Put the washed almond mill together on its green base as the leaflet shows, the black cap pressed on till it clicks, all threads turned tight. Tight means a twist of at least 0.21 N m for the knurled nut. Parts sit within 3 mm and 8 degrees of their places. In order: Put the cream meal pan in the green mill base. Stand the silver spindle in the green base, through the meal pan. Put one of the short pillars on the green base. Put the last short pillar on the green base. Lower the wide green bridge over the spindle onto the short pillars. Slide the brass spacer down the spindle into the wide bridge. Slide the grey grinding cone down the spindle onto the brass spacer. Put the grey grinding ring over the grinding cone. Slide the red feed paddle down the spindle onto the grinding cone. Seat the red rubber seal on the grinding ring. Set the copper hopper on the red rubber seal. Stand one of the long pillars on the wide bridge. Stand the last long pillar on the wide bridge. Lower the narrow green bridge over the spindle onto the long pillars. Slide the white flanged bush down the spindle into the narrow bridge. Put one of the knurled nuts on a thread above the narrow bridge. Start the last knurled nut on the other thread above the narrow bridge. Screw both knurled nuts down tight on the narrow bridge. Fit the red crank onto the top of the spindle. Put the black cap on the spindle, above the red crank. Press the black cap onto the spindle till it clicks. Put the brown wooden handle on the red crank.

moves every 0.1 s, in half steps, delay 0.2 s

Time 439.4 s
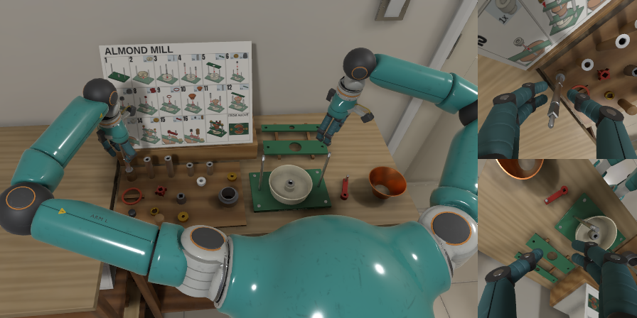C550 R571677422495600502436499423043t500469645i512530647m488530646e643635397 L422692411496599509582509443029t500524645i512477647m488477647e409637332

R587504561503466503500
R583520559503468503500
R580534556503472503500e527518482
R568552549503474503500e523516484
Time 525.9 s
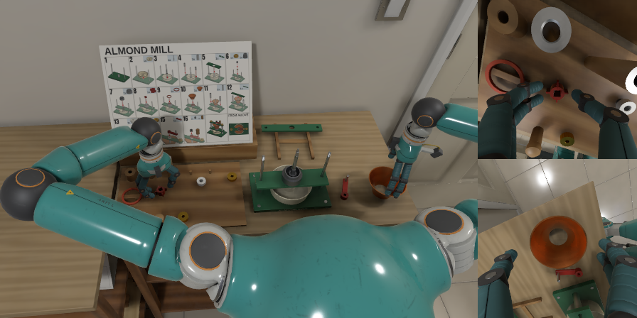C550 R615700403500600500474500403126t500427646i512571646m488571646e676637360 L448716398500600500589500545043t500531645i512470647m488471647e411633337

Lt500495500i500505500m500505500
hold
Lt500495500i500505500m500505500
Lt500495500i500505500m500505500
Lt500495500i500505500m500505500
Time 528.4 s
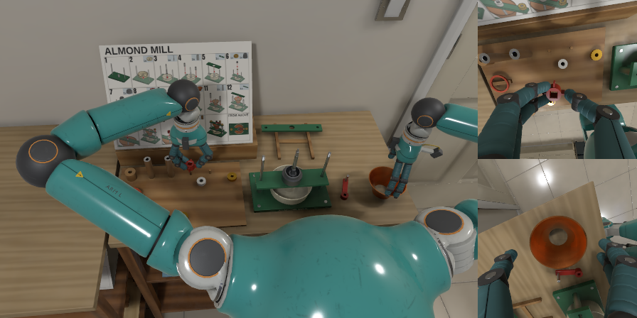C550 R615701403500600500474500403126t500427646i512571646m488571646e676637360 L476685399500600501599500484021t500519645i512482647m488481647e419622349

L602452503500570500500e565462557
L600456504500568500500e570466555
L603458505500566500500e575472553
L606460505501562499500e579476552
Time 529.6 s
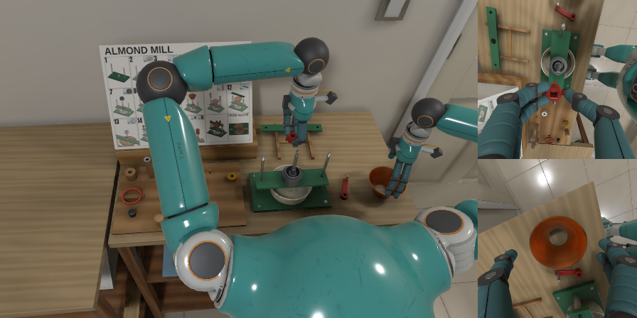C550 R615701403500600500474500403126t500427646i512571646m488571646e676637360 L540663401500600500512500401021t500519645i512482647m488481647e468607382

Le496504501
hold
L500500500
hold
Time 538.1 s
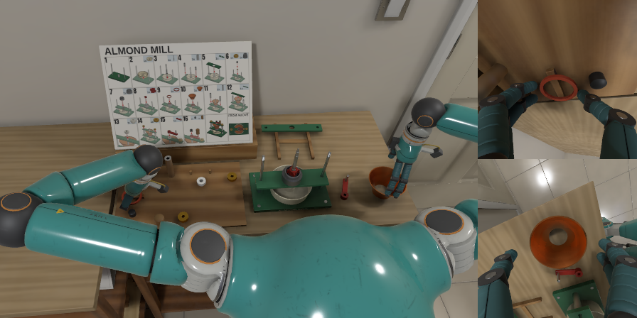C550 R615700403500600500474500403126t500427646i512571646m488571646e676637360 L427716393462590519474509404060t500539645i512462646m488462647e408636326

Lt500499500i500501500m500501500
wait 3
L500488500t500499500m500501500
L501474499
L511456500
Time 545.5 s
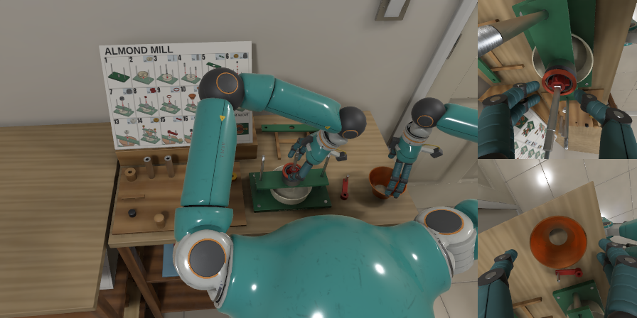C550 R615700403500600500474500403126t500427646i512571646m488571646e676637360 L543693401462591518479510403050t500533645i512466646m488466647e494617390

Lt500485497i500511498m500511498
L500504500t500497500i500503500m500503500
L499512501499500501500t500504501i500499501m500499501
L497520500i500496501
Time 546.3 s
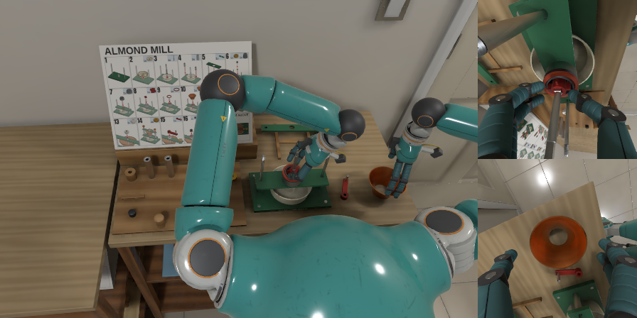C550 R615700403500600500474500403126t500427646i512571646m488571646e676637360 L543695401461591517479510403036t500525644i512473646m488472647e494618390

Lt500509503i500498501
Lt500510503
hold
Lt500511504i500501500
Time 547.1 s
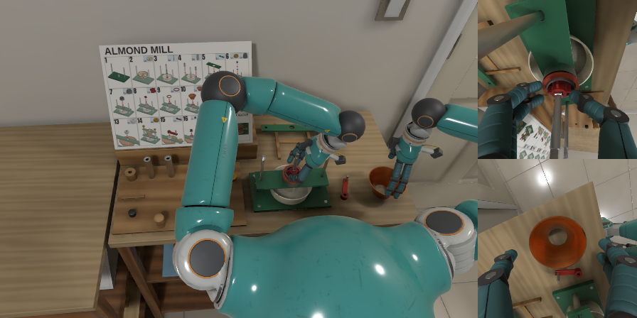C550 R615700403500600500474500403126t500427646i512571646m488571646e676637360 L543696401461591516479508403039t500526643i512469647m488472647e495619391

Li500503500
Lt500515505
Lt500515505
Lt500525503i500494499m500491499
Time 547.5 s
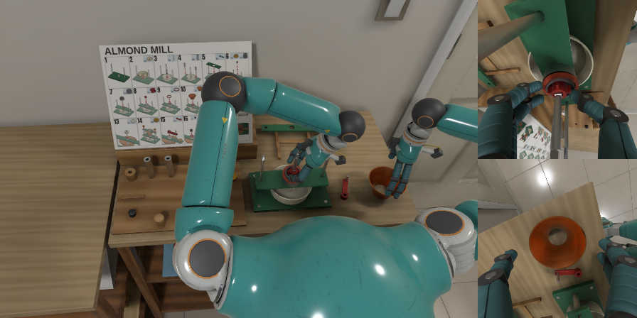C550 R615700403500600500474500403126t500427646i512571646m488571646e676637360 L543697401461591516479508403039t500527644i512470647m488472647e495620391

Lt500531502i500489499m500488500
Lt500533501i500488499
Lt500533501i500493500
Lt500533501
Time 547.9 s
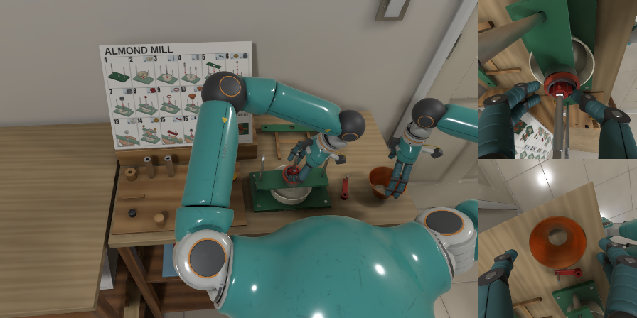C550 R615700403500600500474500403126t500427646i512571646m488571646e676637360 L543697402461591516479508403050t500530644i512464646m488464647e495620391

Lt500533500i500500501
Lt500534500i500501500
Lt500534500
Lt500534500
Lt500535500
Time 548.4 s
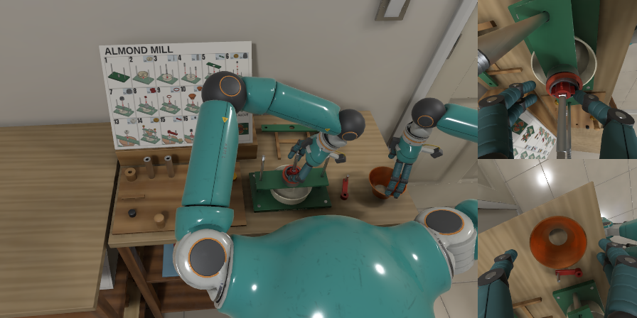C550 R615700403500600500474500403126t500427646i512571646m488571646e676637360 L543697403461591516479508403057t500533643i512459647m488460647e495620391

L495528491
L493520490504502499500t500536500
L493512490t500536499
L494492500509500497500t500501500
L499484501t500480502
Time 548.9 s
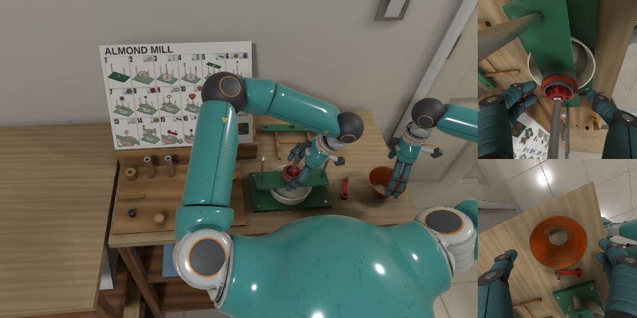C550 R615701403500600500474500403126t500427646i512571646m488571646e676638360 L542699401461591516478508403084t500561645i512460646m488460647e495620391

Lt500476502
Lt500484500
Lt500492500
hold
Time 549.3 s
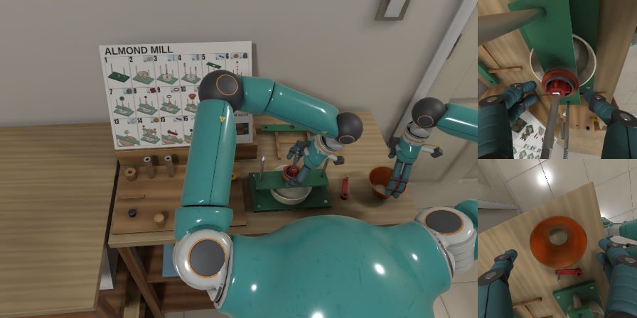C550 R615700403500600500474500403126t500427646i512571646m488571646e676637360 L542697402462591519479511403069t500547646i512460646m488460647e493619391

Lt500498500
Lt500493500i500508500m500508500
Lt500495500i500503500m500503500
Lt500494499i500505500m500505499
Lt500497500i500503500m500503500
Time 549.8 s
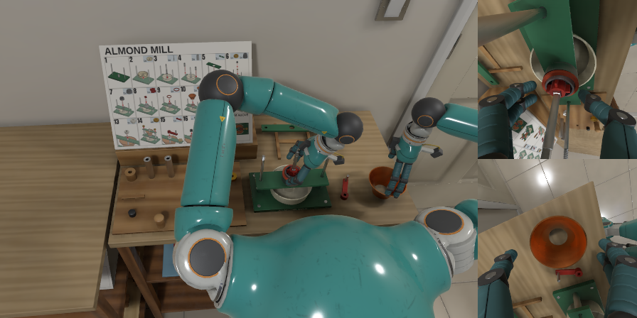C550 R615700403500600500474500403126t500427646i512571646m488571646e676637360 L542697402462591519479511403062t500540646i512461647m488461647e494619391

Lt500495500i500505500m500505500
Lt500495500i500505500m500505500
Lt500495500i500505500m500505500
Lt500491498i500506499m500506499
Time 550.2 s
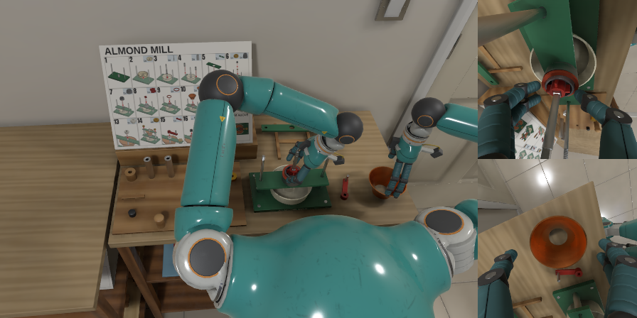C550 R615700403500600500474500403126t500427646i512571646m488571646e676637360 L542697402462591519479511403050t500534646i512467647m488467647e494619391

Lt500489498i500507499m500507499
L501502501t500495499i500503499m500502499
L503498500t500495499i500505499m500503499
L504490499497500500500m500502500
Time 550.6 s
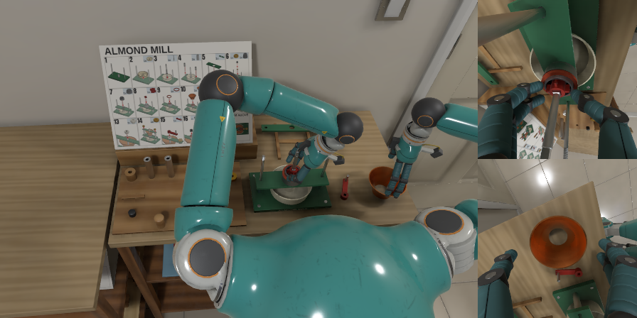C550 R615700403500600500474500403126t500427646i512571646m488571646e676637360 L542696401462591519479511403039t500528645i512471646m488474646e494619391

L504494499t500496499
L501508499499500501500t500504501i500498501m500496501
L500520500
L500524500e507506502
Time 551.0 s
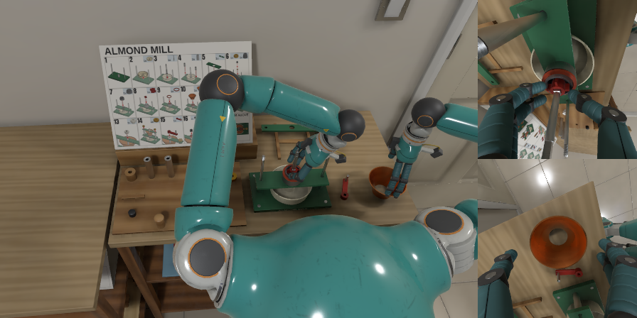C550 R615700403500600500474500403126t500427646i512571646m488571646e676637360 L543695401462591518479510403032t500525644i512475645m488476646e494618390

L500524500t500506502i500496502
L500500503t500507502i500496501
Lt500508503i500495502
L499502501t500507502i500497501
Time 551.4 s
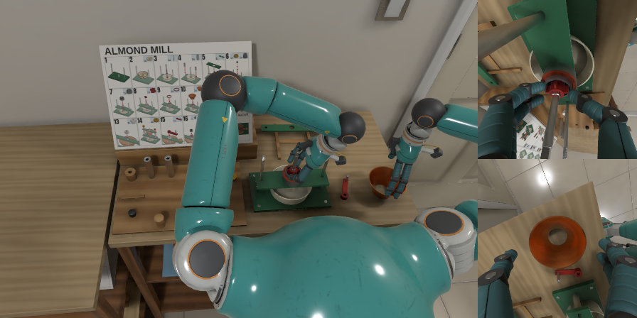C550 R615700403500600500474500403126t500427646i512571646m488571646e676638360 L543696401461591518479510403036t500525644i512474646m488472646e495618390

Lt500501500i500499500
Lt500498499i500501499
R500500500 Lt500506499i500492499m500491500
Lt500509500i500490500m500488500
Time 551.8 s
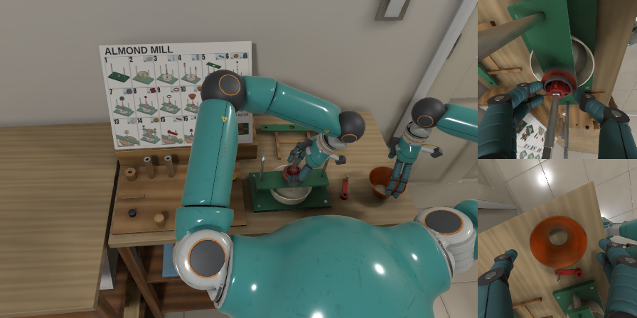C550 R615700403500600500474500403126t500427646i512571646m488571646e676638360 L543696401462591517479510403045t500533646i512470647m488472646e495618390

Lt500509500m500490500
hold
hold
hold
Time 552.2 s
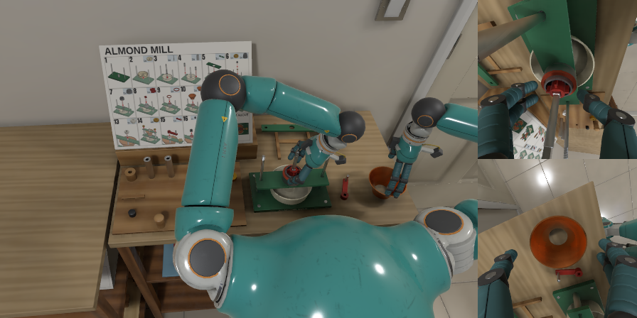C550 R615700403500600500474500403126t500427646i512571646m488571646e676638360 L543696401462591518479510403062t500540646i512461647m488461646e495618390

R500504500 L503494500
R499512499 L507484496
R497522497 L506468495
R497530497 L499450493500498497500
R499530499 L477440496497496494500
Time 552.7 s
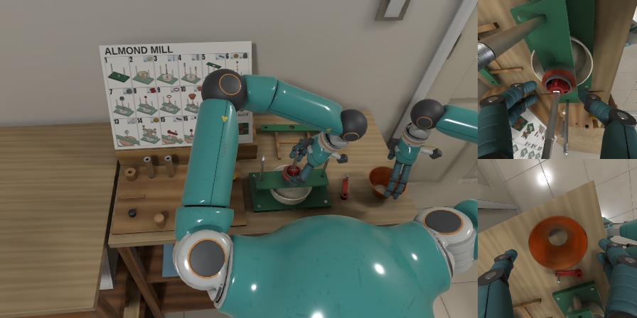C550 R615702403500600500474500403126t500427646i512571646m488571646e676638360 L544694401462591518478510403063t500541645i512461647m488461646e495617390

R500524500 L446440501496496493500
R500516500 L419450507497494491500
L405460510496492490500
L399470512495492489500
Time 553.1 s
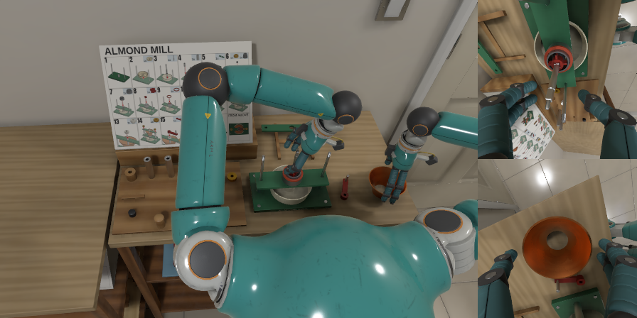C550 R615708403500600500474500403126t500427646i512571646m488571646e676639361 L536681401465593516481509402063t500541645i512461647m488461646e486612387

L396478515493490487500e381504467
L395484517493490487500e384510458
L395488517495490486500e390518453
L396494515495490486500e395524447
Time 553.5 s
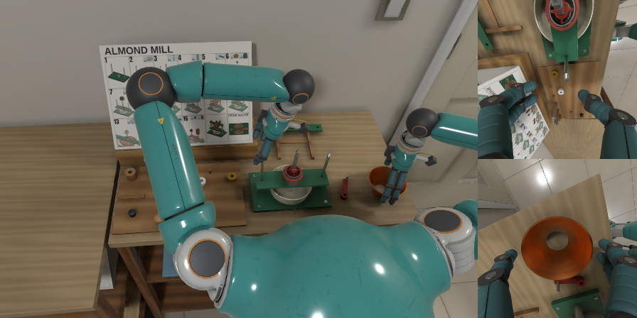C550 R615708403500600500474500403126t500427646i512571646m488571646e676639361 L514675404474596510489507401063t500541645i512461647m488461646e461611382

R500500500500500497500 L395496517495490486500e406528443
L395502517495490486500e413532439
L396506518496490484500e425530438
L398512517496490487500
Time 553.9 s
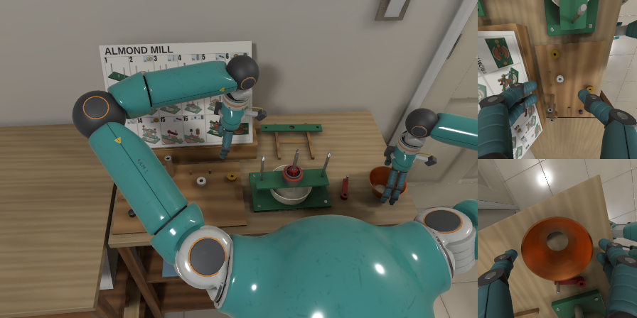C550 R615708403501600500474500403126t500427646i512571646m488571646e675640361 L492674407484599505497504400063t500541645i512461647m488461646e437616370

L396518515498492489500
R500500500 L400526517498492489500
L406536517498494489500
L420546515499494493500
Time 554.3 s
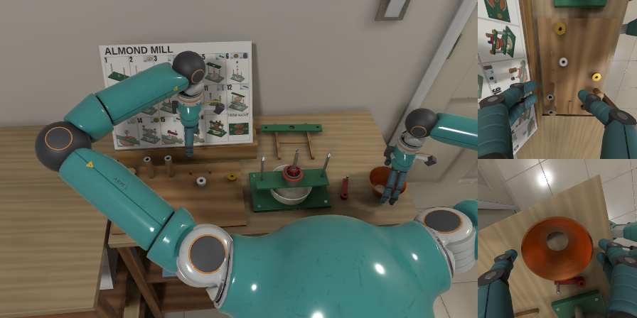C550 R615708403501600500474500403126t500427646i512571646m488571646e675640362 L469677410495600502504502400063t500541645i512461647m488461646e423624357

L443552510500496494500
L467548506500498497500
L486540502
L497526500500498500500
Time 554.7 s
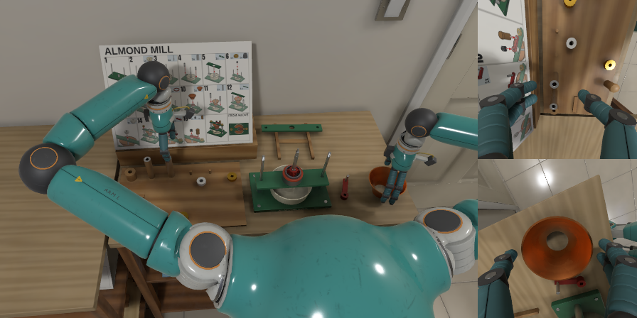C550 R615708403501600500474500403126t500427646i512571646m488571646e675640362 L454687413501600501508500400063t500541645i512461647m488461646e416630349

hold
hold
hold
Rt500505500i500494500m500494500
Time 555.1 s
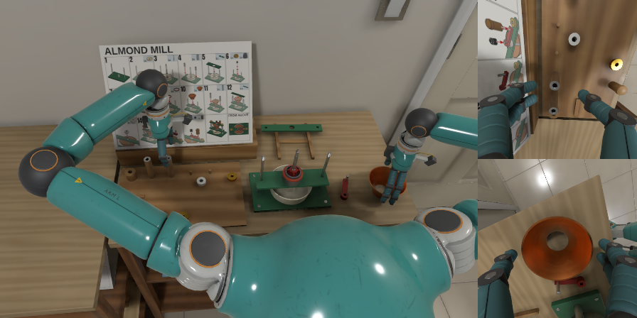C550 R615708403501600500474500403126t500427646i512571646m488571646e675640362 L453691413501600500509500400063t500541645i512461647m488461646e415631348

hold
Ri500495500
Rt500503500i500495500m500495500
Rt500503500i500495500m500495500
Ri500495500m500495500
Rt500503500i500495500m500495500
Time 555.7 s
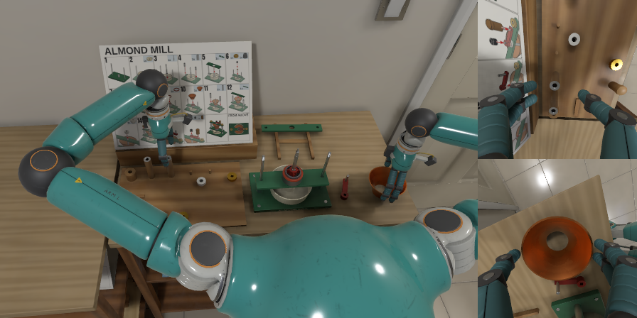C550 R615708403501600500474500403113t500433646i512563647m488563647e675640362 L453691413501600500509500400063t500541645i512461647m488461646e415631348

Rt500503499i500495500m500495500
Rt500504499i500495500m500494500
Rt500502501i500497501m500497501
Rt500510502i500493501m500493501
Rt500517503i500488502m500488502
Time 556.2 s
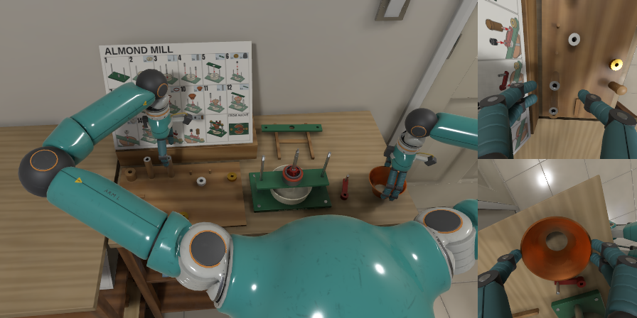C550 R615708403501600500474500403104t500436645i512558646m488557646e675640362 L453691413501600500509500400063t500541645i512461647m488461646e415631348

R500494500t500519502i500487501m500487501
R500482500t500520502i500485501m500485501
R494464500t500520501
R487446501
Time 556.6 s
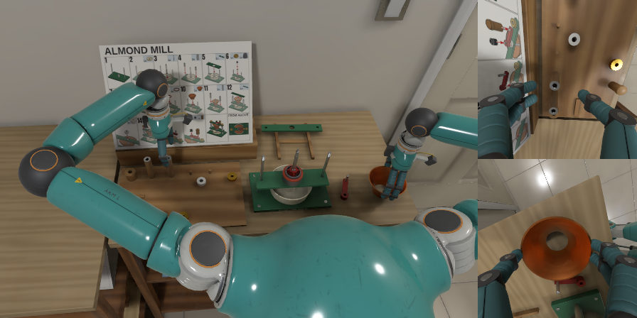C550 R615707403501600500474500403102t500437646i512557647m488557647e675640362 L453691413501600500509500400063t500541645i512461647m488461646e415631348

R473430501
R458418499
R445416500
R436418499e460488562
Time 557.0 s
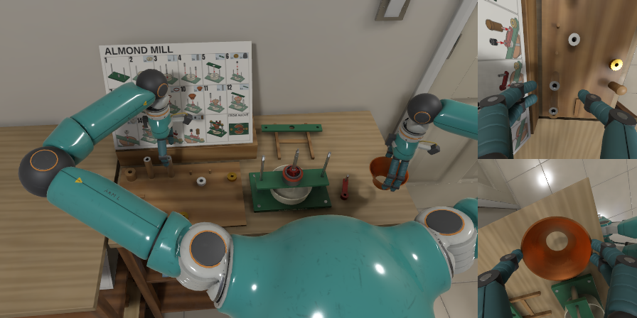C550 R610695403501600500474500403102t500438646i512557647m488557647e674638363 L454691413501600500509500400063t500541645i512461647m488461646e415631348

R429420501 Le503492500
R425424499
R422430499
R419434499
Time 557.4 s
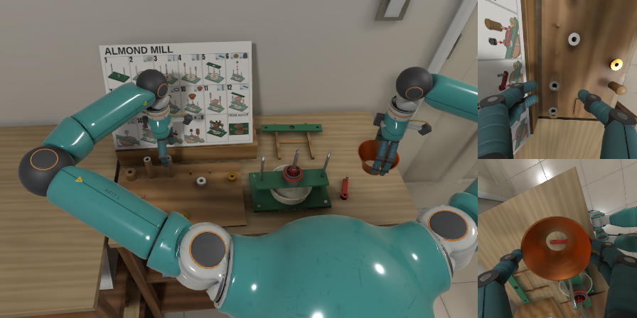C550 R596677403501600500474500403102t500438646i512557647m488557647e666635376 L453691413501600500509500400063t500541645i512461647m488461646e415631348

R415434500e421458553 L499500501
R414438499e421442536
R412444497e423436523 L500500500
R408450499e416444521
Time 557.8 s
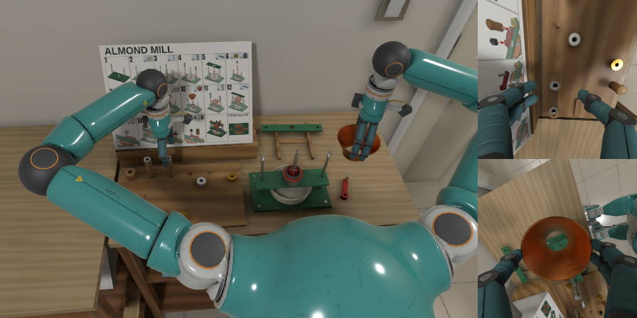C550 R578662403501600500474500403102t500438646i512557647m488557647e649629390 L453691413501600500509500400063t500541645i512461647m488461646e415630348

R405456499e413448516
R402466498e413454510
R411484499e422470510
R425510499e436492514
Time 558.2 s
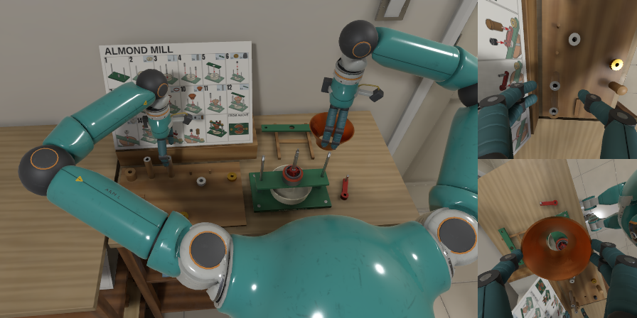C550 R558652402501600500474500403102t500438646i512557647m488557647e631616395 L453691413501600500509500400063t500541645i512461647m488461646e415630348

R449538501e460510516
R476558501e490522515
R493568501e505528514
R500570500e511532514
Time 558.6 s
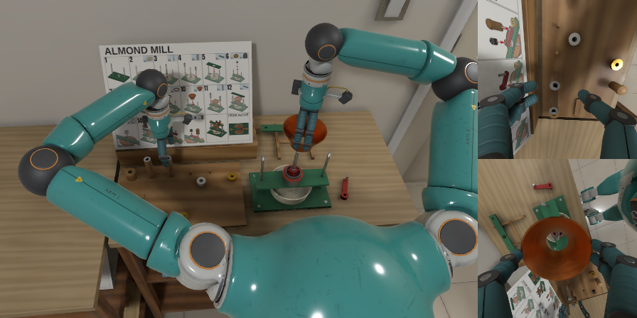C550 R544656402501600500474500403102t500438646i512557647m488557647e616613398 L453691413501600500509500400063t500541645i512461647m488461646e415630348

R500568500e508532514
R500566500e507530513
R500556500e508522509
R500540500e505516506
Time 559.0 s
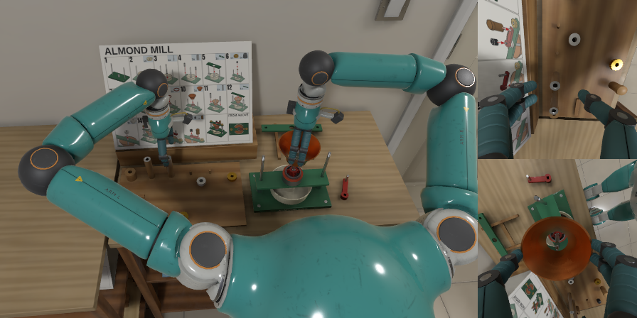C550 R543671402501600500474500403102t500438646i512557647m488557647e617620401 L453691413501600500509500400063t500541645i512461647m488461646e415630348

R500522500e504512504
hold
R500500500501500501500
hold
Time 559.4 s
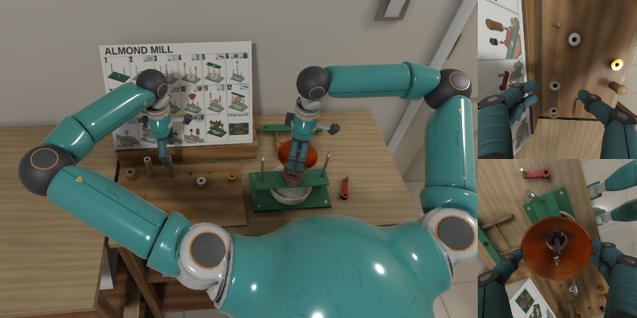C550 R543679402501600500474500403102t500438646i512557647m488557647e617624403 L453691413501600500509500400063t500541645i512461647m488461646e415630348

hold
R499512499 Lt500491500i500508500m500508500
R499524499499500499500 Lt500488500i500512500m500512500
R499530499 Lt500488500i500512500m500512500
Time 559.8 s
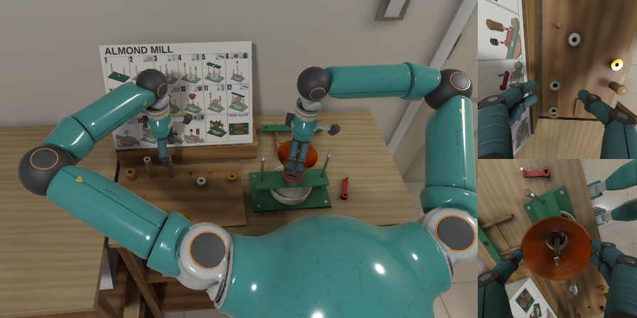C550 R543679402500600501474501403102t500438646i512557647m488557647e618624403 L453691413501600500509500400063t500541646i512461647m488461646e415630348

R497526500 Lt500498500i500502500m500502500
R499516499 Lt500490498i500507499m500507499
Lt500498500i500502500m500501500
Lt500490498i500508498m500508499
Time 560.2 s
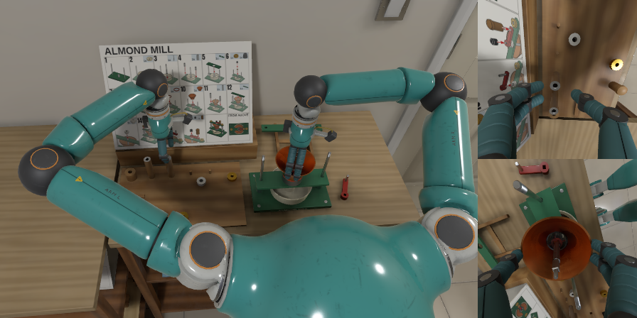C550 R543685402501600500474500403102t500438646i512557647m488557647e617627404 L453691413501600500509500400043t500530646i512471647m488471646e415630348

Lt500500501i500502500m500502501
Rt500515502i500489501m500489501 Lt500494499i500505499m500504499
Rt500505501i500496500m500496500 Lt500503501i500499501m500499501
Rt500499500i500501500m500501500 Lm500499500
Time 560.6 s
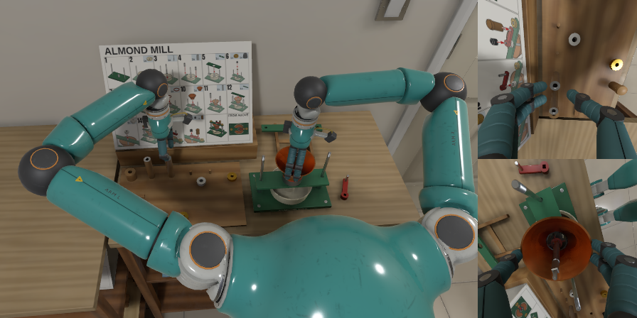C550 R543685402501600500474501403102t500438645i512556647m488556647e617627404 L453691413501600500509500400029t500523645i512477646m488476646e415630348

Rt500498500i500502500m500502500
R501502501t500497500i500503500m500503500
Rt500496500i500504500m500504500
Rt500493500i500510500m500510500
Rt500495500
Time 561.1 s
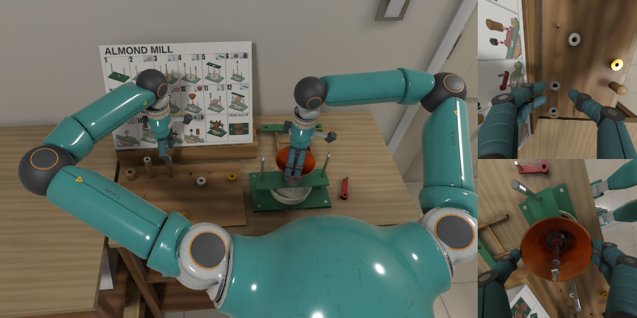C550 R543686402501600500474500403108t500434645i512559647m488559647e617627404 L453691413501600500509500400034t500526645i512476647m488475646e415630348

Rt500498500
hold
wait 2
R500498500 L500502500
R500488500 L499510501
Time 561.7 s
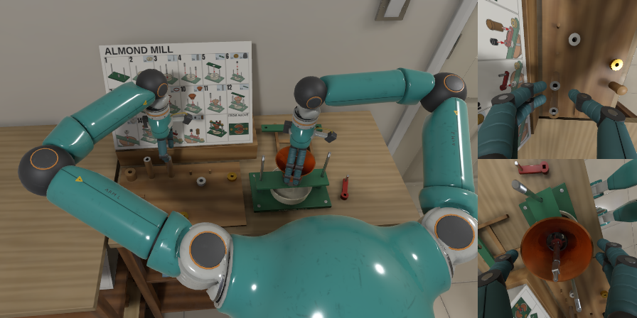C550 R543686402501600500474500403122t500429645i512569647m488569647e617627404 L453691413501600500509500400034t500526645i512476647m488475646e415630348

R501476501 L500520503
R507458507 L500532503
R518446519500498500500 L500540503
R537446539500496500500e534480484 L500536503
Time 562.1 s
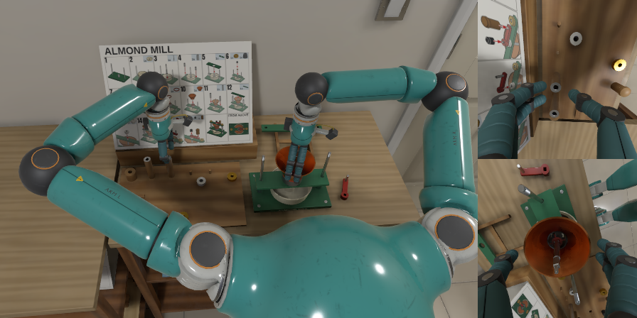C550 R543682403501600500474500403122t500429645i512569647m488569647e617626404 L453694414501600500509500400034t500526645i512475647m488475646e415631349

R555456558500494500500e544488483 L500526500
R564470568500492500500e547500486 L500512500
R570482574501492499500 L500504500
R570492574501492499500
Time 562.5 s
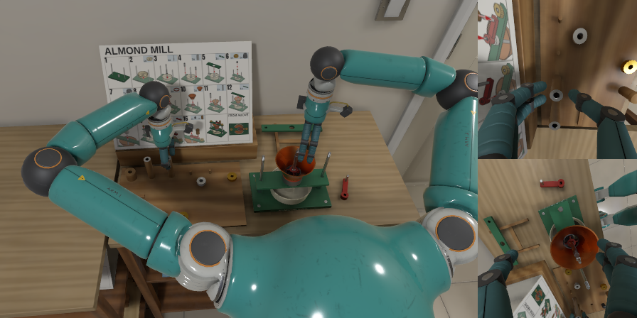C550 R552671412500600500477500403122t500429645i512569647m488569647e623623401 L453701414501600500509500400034t500526645i512475647m488475646e415633350

R571502576500490500500 L500502500499500501500
R571508576500490500500
R571514576500490500500e527516494
R570516574501490499500e524516494
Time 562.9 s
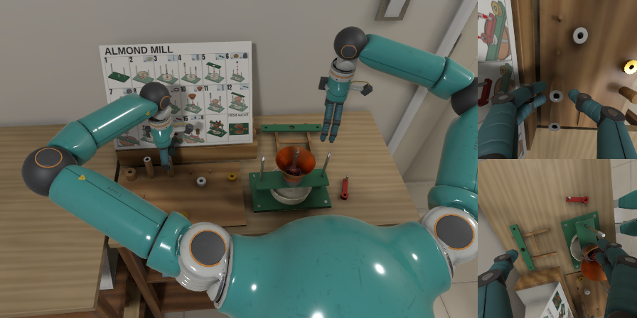C550 R568670429500600500484500401122t500429645i512569647m488569647e633626399 L453701414500600500509500400034t500526645i512475647m488475646e415633350

R570520574501490499500e520516495
R569526573500490500500
R567532571501490501500
R566538570503490500500
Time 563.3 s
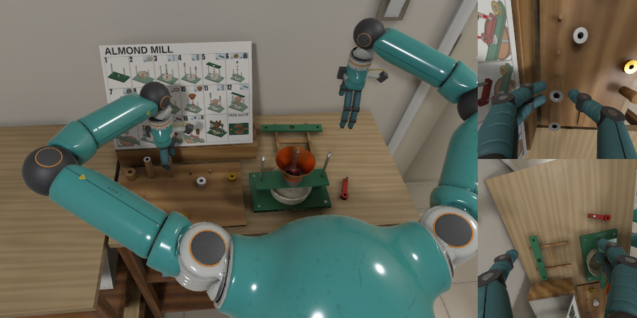C550 R583674445500600499492499400122t500429645i512569647m488569647e638630398 L453701414500600500509500400034t500526645i512475647m488475646e415633350

R564544568501490499500
R559552563501492499500
R552560555500494500500
R540562542500494500500
